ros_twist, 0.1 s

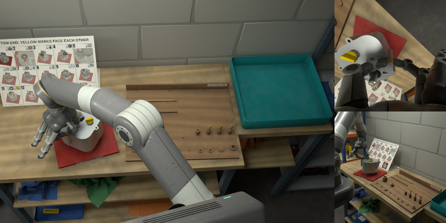R 612 404 168, 0 0 -100, -46 89 0, 12, tips 0 -19 158, 30 122 160, 0 16 160, -30 116 165. Base. Camera -160 240 1441, 52 -15 -84, -21 -98 4

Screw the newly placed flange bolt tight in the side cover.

twist: {linear: {x: 0.000, y: 0.000, z: 0.000}, angular: {x: 0.00, y: 0.00, z: 0.00}}
gripper: {position: 0.012}
thumb: {thumb_x: 0.000, thumb_y: 0.000, thumb_z: 0.000}
index: {index_x: 0.000, index_y: 0.000, index_z: 0.000}
middle: {middle_x: 0.000, middle_y: 0.000, middle_z: 0.000}
ring: {ring_x: 0.000, ring_y: 0.000, ring_z: 0.000}
cmd_vel: {linear: {x: 0.000, y: 0.000}, angular: {z: 0.00}}
